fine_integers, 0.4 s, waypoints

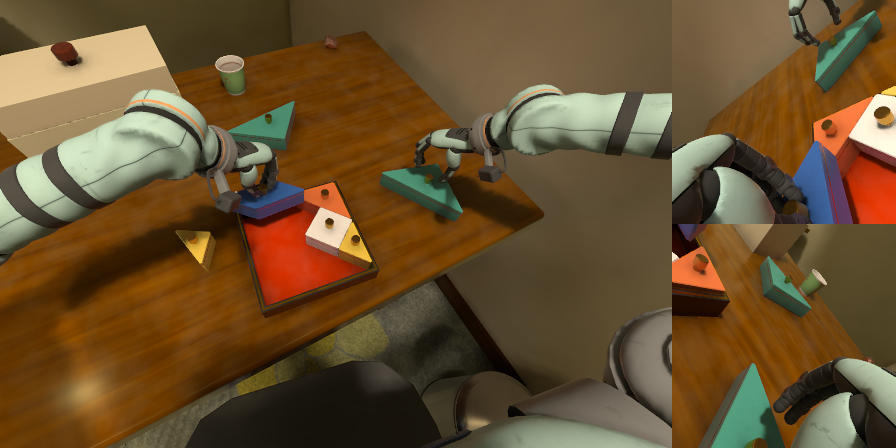R 483 -335 82, 0 0 -100, 87 49 1, 41, tips 13 12 105, 17 66 106, 3 66 105. L 492 -13 114, 0 0 -100, -62 79 0, 9, tips 13 -27 105, 18 -49 106, 3 -48 105. Base. Head -16 49. Camera 170 -24 524, 47 -19 -86, -28 -96 6
48315,-33512,8246,15895,27081,91,4092,1323,1229,10499,1748,6576,10579,310,6586,10549,49162,-1268,11410,10251,-29654,34,872,1277,-2743,10500,1810,-4910,10572,307,-4841,10534,0,0,0,-2861,8474

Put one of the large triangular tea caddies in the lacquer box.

48459,-34018,8257,15701,27165,15,4054,1333,1297,10496,1745,6597,10581,313,6607,10546,48420,-2703,10217,9036,-30021,35,0,1355,-3667,10239,1707,-4333,10365,339,-4465,10374,4,0,2,-2834,8446
